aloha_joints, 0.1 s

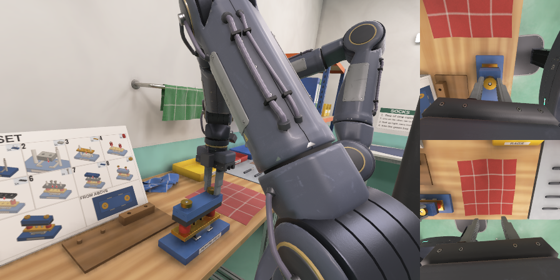R joints 0 3 -10 107 -20 68 -3, 368 -332 241, 0 1 -100, 0 -100 -1, 50. L joints -33 46 15 96 -30 58 -35, 378 -82 136, -1 0 -100, -99 16 1, 27. Torso joints 513. Base. Camera 87 443 406, 50 -84 -20, -84 -53 9
[-0.570, 0.811, 0.258, 1.671, -0.515, 1.007, -0.609, 0.25, 0.009, 0.050, -0.172, 1.862, -0.356, 1.187, -0.051, 0.45, 0.513, 0.000, 0.000, 0.000]

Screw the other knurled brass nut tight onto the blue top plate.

[-0.515, 0.826, 0.340, 1.667, -0.580, 1.037, -0.910, 0.21, 0.009, 0.051, -0.172, 1.861, -0.356, 1.186, -0.051, 0.45, 0.513, 0.000, 0.000, 0.000]
